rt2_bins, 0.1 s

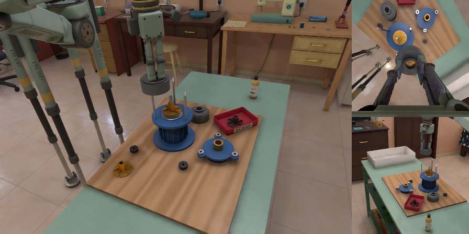R 657 -24 311, 0 0 -100, 88 -47 0, 34. Base. Camera 1096 -421 572, -56 59 -58, 76 65 -6

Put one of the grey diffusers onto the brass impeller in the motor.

0 124 145 125 128 128 128 253 128 128 128
